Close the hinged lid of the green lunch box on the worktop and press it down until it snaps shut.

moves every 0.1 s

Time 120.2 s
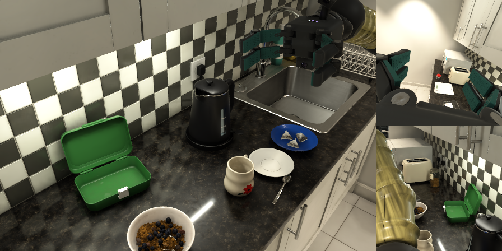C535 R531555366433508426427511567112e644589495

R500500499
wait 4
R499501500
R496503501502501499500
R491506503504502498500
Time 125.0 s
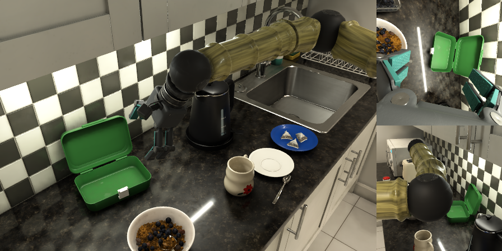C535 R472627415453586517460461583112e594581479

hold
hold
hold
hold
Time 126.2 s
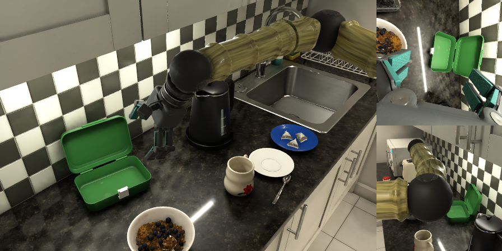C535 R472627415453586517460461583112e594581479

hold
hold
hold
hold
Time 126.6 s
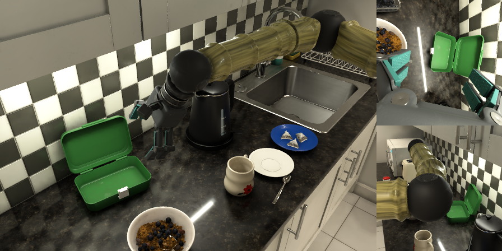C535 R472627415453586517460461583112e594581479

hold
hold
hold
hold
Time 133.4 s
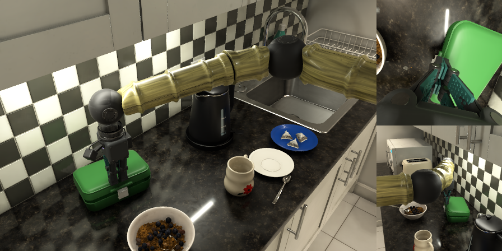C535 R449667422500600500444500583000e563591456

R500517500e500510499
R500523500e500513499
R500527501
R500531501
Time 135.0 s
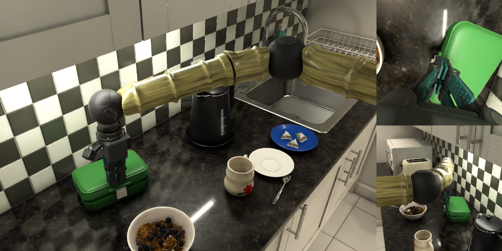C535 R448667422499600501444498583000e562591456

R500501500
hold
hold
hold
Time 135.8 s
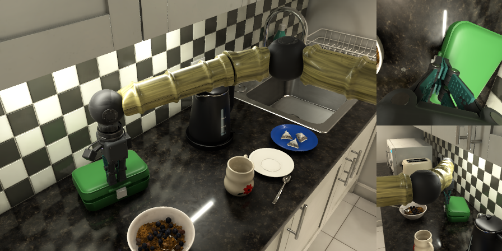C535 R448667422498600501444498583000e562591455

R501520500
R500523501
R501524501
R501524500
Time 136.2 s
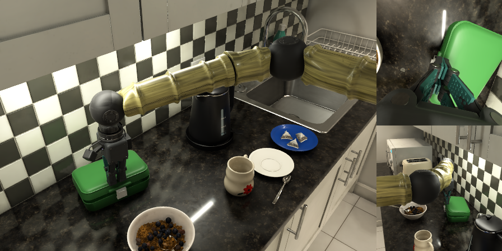C535 R448667422497600502444497583000e562592455

hold
hold
hold
R501524501
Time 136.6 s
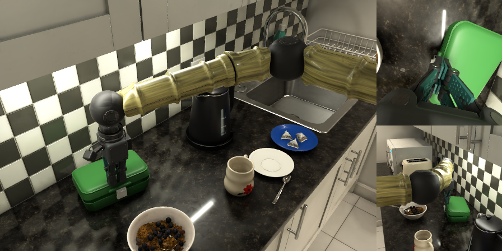C535 R448667422497600502444497583000e562592455

R500526501
R501528501
hold
hold
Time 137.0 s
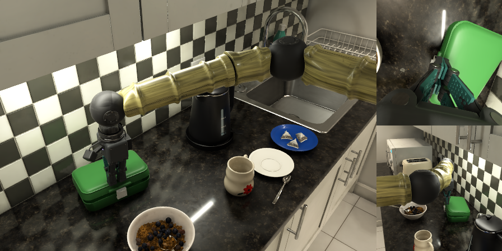C535 R448667422497600502444497583000e562592455

hold
hold
R500528500
hold
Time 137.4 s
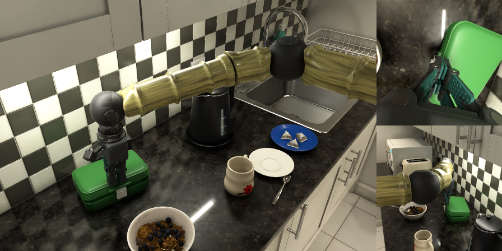C535 R448667422497600502444497583000e562592455

hold
hold
R501528501
hold
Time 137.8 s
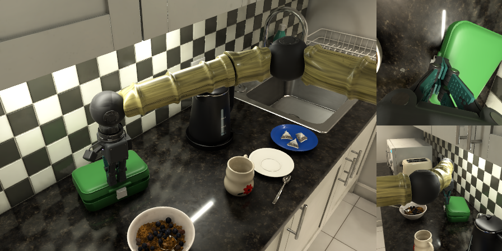C535 R448667422497600502444497583000e562592455

hold
hold
hold
hold
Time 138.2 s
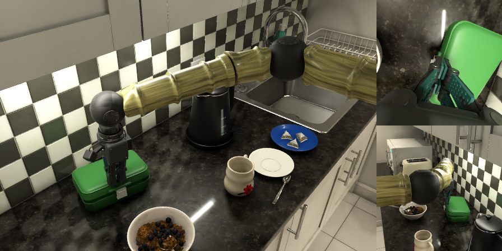C535 R448667422497600502444497583000e562592455

hold
hold
hold
hold
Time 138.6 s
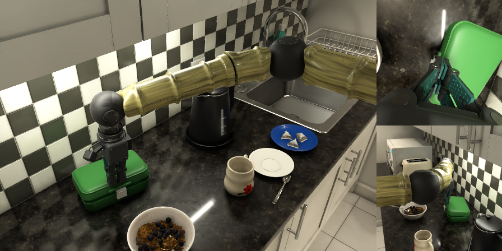C535 R448667422497600502444497583000e562592455

hold
hold
hold
hold
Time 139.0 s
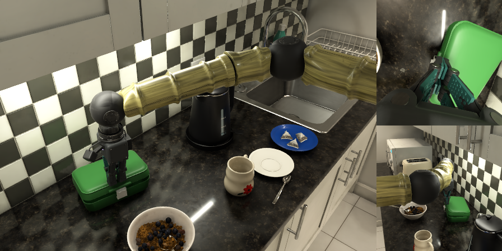C535 R448667422497600502444497583000e562592455

hold
hold
hold
hold
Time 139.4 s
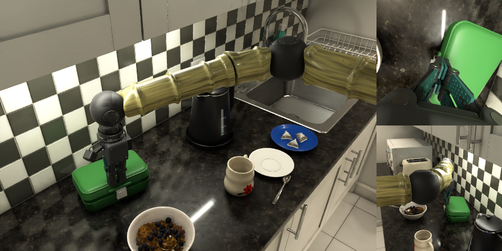C535 R448667422497600502444497583000e562592455

hold
hold
hold
hold
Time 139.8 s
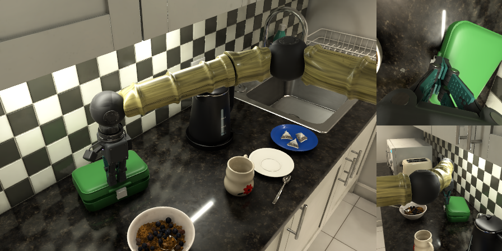C535 R448667422497600502444497583000e562592455

R500528501
hold
hold
hold
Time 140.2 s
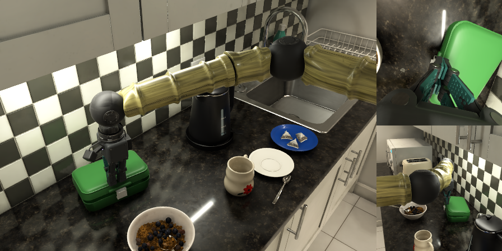C535 R448667422497600502444497583000e562592455

hold
hold
hold
hold
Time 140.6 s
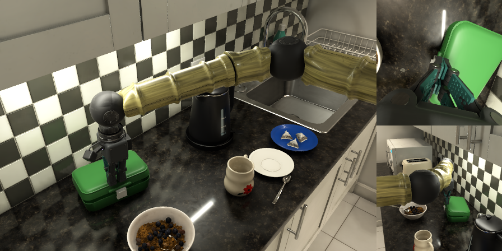C535 R448667422497600502444497583000e562592455

hold
hold
hold
hold
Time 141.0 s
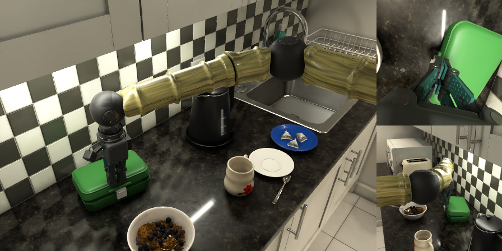C535 R448667422497600502444497583000e562592455

hold
hold
hold
hold
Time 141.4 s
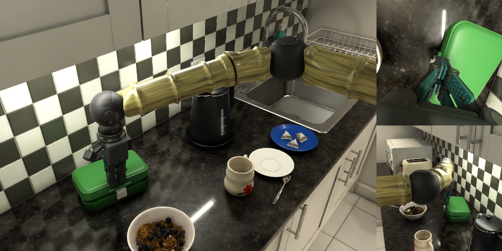C535 R448667422497600502444497583000e562592455

hold
hold
hold
hold
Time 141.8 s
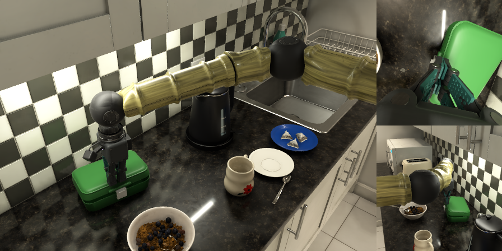C535 R448667422497600502444497583000e562592455

hold
hold
hold
hold
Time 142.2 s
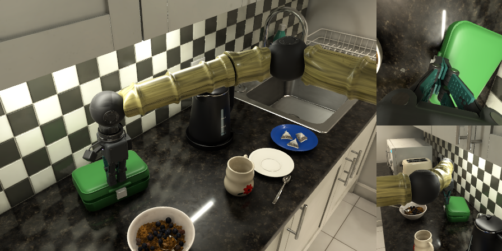C535 R448667422497600502444497583000e562592455

hold
hold
hold
hold
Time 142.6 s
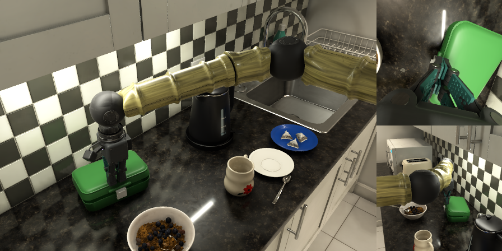C535 R448667422497600502444497583000e562592455

hold
hold
hold
hold
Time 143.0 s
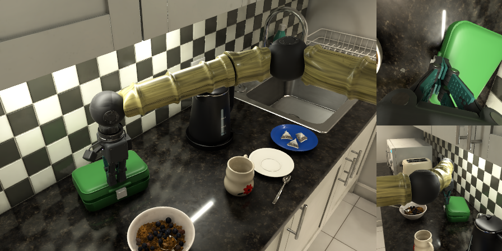C535 R448667422497600502444497583000e562592455

hold
hold
hold
hold
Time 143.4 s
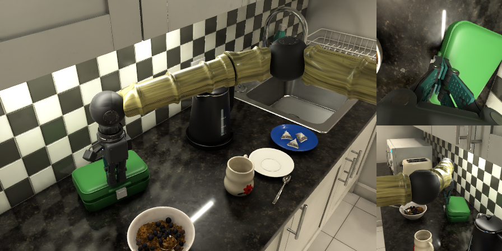C535 R448667422497600502444497583000e562592455

hold
hold
hold
hold
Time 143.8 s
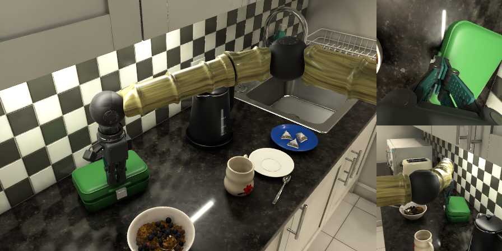C535 R448667422497600502444497583000e562592455

hold
hold
hold
hold
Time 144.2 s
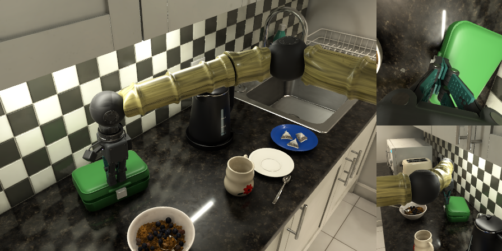C535 R448667421497600502444497583000e562592455

hold
hold
hold
hold
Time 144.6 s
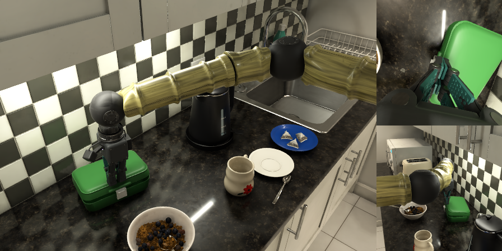C535 R448667421497600502444497583000e562592455

hold
hold
hold
hold
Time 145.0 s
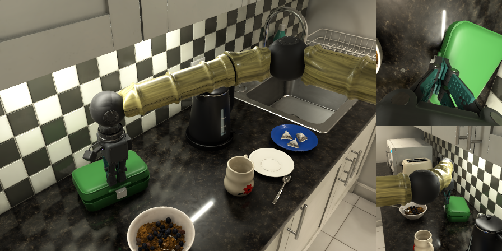C535 R448667421497600502444497583000e562592455

hold
hold
hold
hold
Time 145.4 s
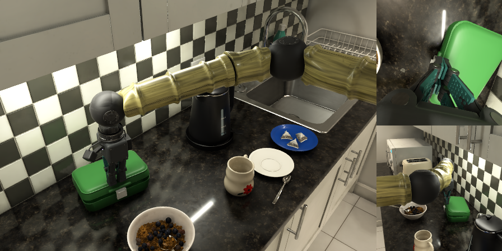C535 R448667421497600502444497583000e562592455

hold
hold
hold
hold
